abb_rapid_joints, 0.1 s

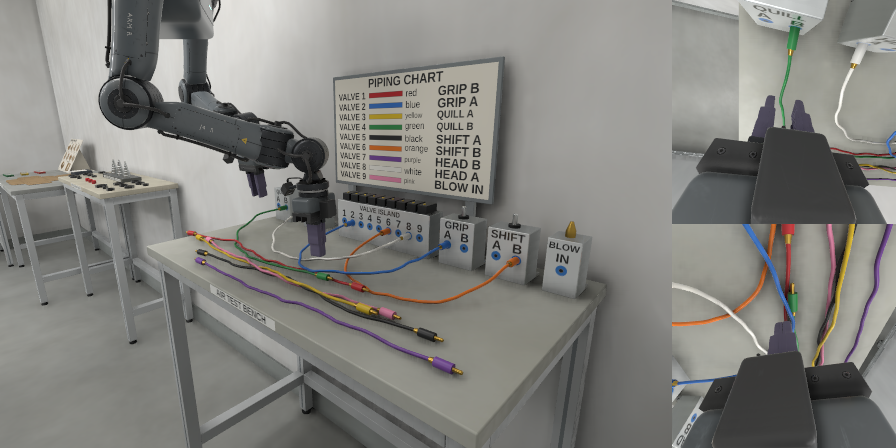R joints -19 -3 3 97 14 -75 27, 305 -274 59, 3 -3 -100, -69 -73 0, 0. L joints -18 38 -57 118 21 -77 79, 174 160 117, 13 8 -99, 57 -82 1, 27. Torso joints 725. Base. Camera 215 -1103 344, 15 95 -26, 99 -16 -3
T_ROB_R: MoveAbsJ [-19.4,-2.9,2.7,96.7,13.6,-74.7,26.6], vmax, fine, tool0;
T_ROB_R: g_MoveTo 0.0;
T_ROB_L: MoveAbsJ [-18.1,38.1,-56.6,118.1,20.8,-76.6,78.9], vmax, fine, tool0;
T_ROB_L: g_MoveTo 26.5;
Set_torso [725.0];
Set_base [0.0,0.0,0.0];

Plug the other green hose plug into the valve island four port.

T_ROB_R: MoveAbsJ [-19.0,-3.2,3.3,95.2,13.2,-73.6,26.5], vmax, fine, tool0;
T_ROB_R: g_MoveTo 0.3;
Set_base [-0.1,-0.1,0.0];
